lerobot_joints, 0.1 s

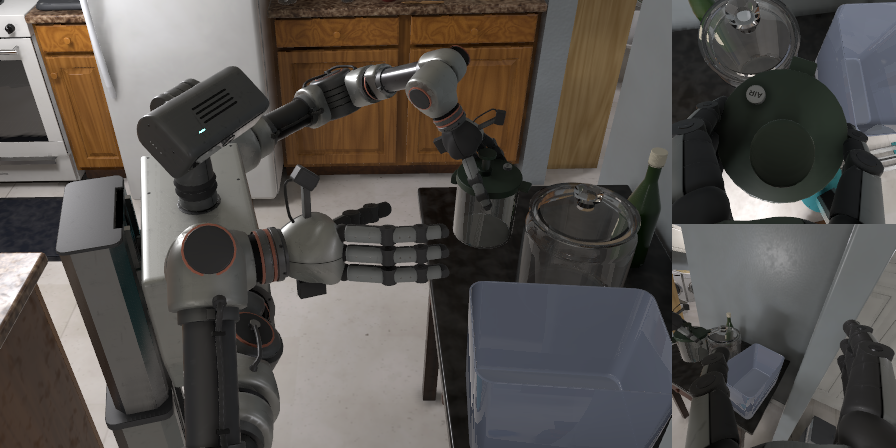R joints 61 99 27 136 -79 81 -58, 283 -331 642, 99 11 -7, 12 -95 28, 126, tips 0 -75 145, 23 74 147, 0 74 147, -23 74 147. L joints 89 37 -62 98 -105 87 -61, 618 121 355, 48 -27 -83, -48 -88 0, 126, tips 0 75 144, 23 -66 146, 0 -70 145, -23 -65 147. Torso joints 693. Base. Camera 80 -914 1123, 16 78 -61, 97 -23 -3
{"right_j1.pos": 61.3, "right_j2.pos": 98.7, "right_j3.pos": 26.8, "right_j4.pos": 135.6, "right_j5.pos": -79.1, "right_j6.pos": 81.2, "right_j7.pos": -57.8, "right_grip.pos": 100, "right_thumb_x.pos": 0.0, "right_thumb_y.pos": -75.3, "right_thumb_z.pos": 145.1, "right_index_x.pos": 23.0, "right_index_y.pos": 73.6, "right_index_z.pos": 146.7, "right_middle_x.pos": 0.0, "right_middle_y.pos": 73.6, "right_middle_z.pos": 146.7, "right_ring_x.pos": -23.0, "right_ring_y.pos": 73.6, "right_ring_z.pos": 146.7, "left_j1.pos": 88.5, "left_j2.pos": 37.0, "left_j3.pos": -62.4, "left_j4.pos": 97.8, "left_j5.pos": -104.6, "left_j6.pos": 87.5, "left_j7.pos": -61.4, "left_grip.pos": 100, "left_thumb_x.pos": 0.0, "left_thumb_y.pos": 74.6, "left_thumb_z.pos": 144.4, "left_index_x.pos": 23.0, "left_index_y.pos": -66.2, "left_index_z.pos": 146.4, "left_middle_x.pos": 0.0, "left_middle_y.pos": -70.5, "left_middle_z.pos": 145.2, "left_ring_x.pos": -23.0, "left_ring_y.pos": -64.9, "left_ring_z.pos": 146.7, "t1.pos": 692.9, "forward.pos": 0.0, "left.pos": 0.0, "turn_left.pos": 0.0}

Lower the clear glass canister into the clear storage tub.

{"right_j1.pos": 61.6, "right_j2.pos": 98.5, "right_j3.pos": 26.9, "right_j4.pos": 135.6, "right_j5.pos": -79.0, "right_j6.pos": 81.4, "right_j7.pos": -57.8, "right_grip.pos": 100, "right_thumb_x.pos": 0.0, "right_thumb_y.pos": -75.3, "right_thumb_z.pos": 145.1, "right_index_x.pos": 23.0, "right_index_y.pos": 73.6, "right_index_z.pos": 146.8, "right_middle_x.pos": 0.0, "right_middle_y.pos": 73.6, "right_middle_z.pos": 146.8, "right_ring_x.pos": -23.0, "right_ring_y.pos": 73.6, "right_ring_z.pos": 146.8, "left_j1.pos": 91.2, "left_j2.pos": 31.0, "left_j3.pos": -62.0, "left_j4.pos": 93.7, "left_j5.pos": -103.1, "left_j6.pos": 88.1, "left_j7.pos": -63.8, "left_grip.pos": 89, "left_thumb_x.pos": 0.0, "left_thumb_y.pos": 51.6, "left_thumb_z.pos": 151.4, "left_index_x.pos": 23.0, "left_index_y.pos": -46.3, "left_index_z.pos": 149.4, "left_middle_x.pos": 0.0, "left_middle_y.pos": -53.6, "left_middle_z.pos": 148.9, "left_ring_x.pos": -23.0, "left_ring_y.pos": -48.1, "left_ring_z.pos": 149.7, "t1.pos": 693.1, "forward.pos": 0.0, "left.pos": 0.0, "turn_left.pos": 0.0}
